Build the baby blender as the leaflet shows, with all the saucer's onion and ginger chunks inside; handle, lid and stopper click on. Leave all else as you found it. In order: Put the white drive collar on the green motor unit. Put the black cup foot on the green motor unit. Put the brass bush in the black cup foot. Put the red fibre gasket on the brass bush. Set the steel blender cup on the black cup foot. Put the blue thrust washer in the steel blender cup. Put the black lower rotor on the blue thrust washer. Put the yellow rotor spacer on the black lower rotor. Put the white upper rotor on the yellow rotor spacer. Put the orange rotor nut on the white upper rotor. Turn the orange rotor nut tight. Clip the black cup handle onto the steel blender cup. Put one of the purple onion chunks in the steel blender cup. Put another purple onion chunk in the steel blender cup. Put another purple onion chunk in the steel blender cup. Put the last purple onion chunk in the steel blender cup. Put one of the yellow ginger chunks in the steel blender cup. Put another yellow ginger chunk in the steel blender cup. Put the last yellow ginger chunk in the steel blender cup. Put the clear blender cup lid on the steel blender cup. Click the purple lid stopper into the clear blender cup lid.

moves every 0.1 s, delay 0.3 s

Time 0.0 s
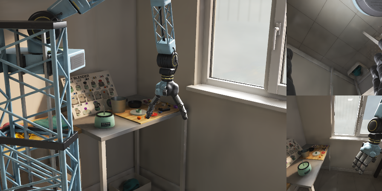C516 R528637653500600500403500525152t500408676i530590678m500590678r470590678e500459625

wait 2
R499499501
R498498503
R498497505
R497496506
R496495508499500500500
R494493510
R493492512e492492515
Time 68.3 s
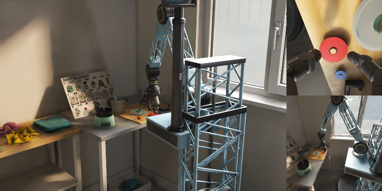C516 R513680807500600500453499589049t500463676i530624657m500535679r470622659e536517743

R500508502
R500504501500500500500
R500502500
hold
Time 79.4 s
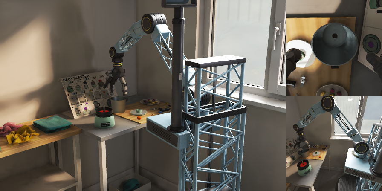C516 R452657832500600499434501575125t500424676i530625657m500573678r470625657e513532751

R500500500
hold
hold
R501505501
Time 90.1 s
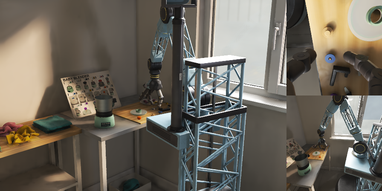C516 R522675818499600499437500577044t500457676i530624657m500524678r470625657e542518747

R501502500t500513500
Rt500512500m500498500
Rt500503499m500494499r500499500
Rt500502499m500499500r500500499
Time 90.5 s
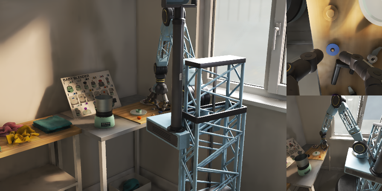C516 R527680821499600500436500577022t500473676i530624657m500518678r470625657e543520751

Rt500503500r500501499
Rt500504500
hold
R500501500m500501500
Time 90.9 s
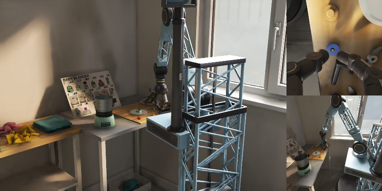C516 R527680821499600500436500577014t500477676i530624657m500515678r470624657e542520751

R500505500
R500509500
R501510500
R501508500
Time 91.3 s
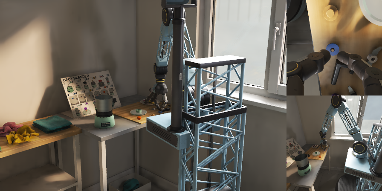C516 R527681821500600500436499577012t500481676i530624657m500516678r470625656e542521751

R500505500500499500500
hold
hold
hold
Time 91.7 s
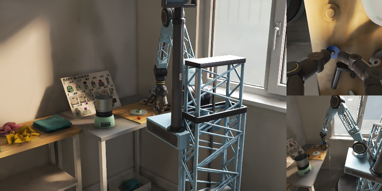C516 R527684821500600500436500577012t500481676i530624657m500516678r470625656e542522754

hold
Rt500501500
Rt500505500
hold
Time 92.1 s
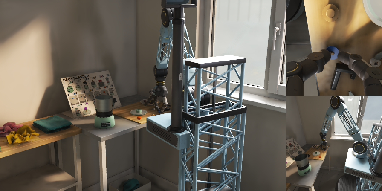C516 R527685821500600500436500577012t500482676i530624657m500517678r470625656e542522754

Rt500505500
Rt500501500m500498500
Rt500503498i500498501m500494498r500496504
R500501500t500504498i500494505m500492497r500493506
Ri500493506r500493506
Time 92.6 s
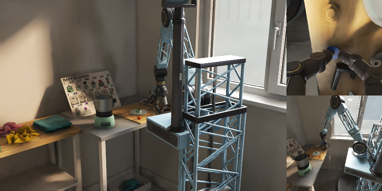C516 R527684821500600500436500577009t500485676i530624657m500517678r470625656e542522754

Ri500492506r500492506
Ri500492506r500492506
Ri500492506r500492506
R500500500i500492505r500492505
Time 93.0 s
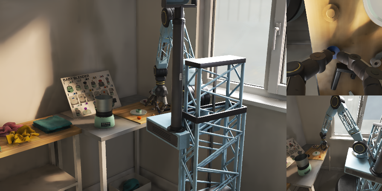C516 R527684821500600500436500577006t500485675i530617663m500515677r470618663e542522754

R500495500i500492505r500492505
R500487500
R500474500500499500500i500494503r500494504
R500462500500498500500
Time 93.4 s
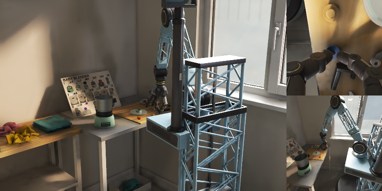C516 R527684821500600500436500577005t500485675i530607670m500514677r470608670e542522753

R498451499500497500500
R494446497500496500500i500498501r500499500
R480448489499496500500
R465454480499496500500
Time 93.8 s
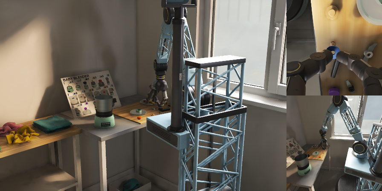C516 R527666821499600500433499574005t500485675i530602673m500514677r470602673e545515743

R453464474500495499500r500498501
R448472470500494499500
R445478468499494500500
R444482467499494500500
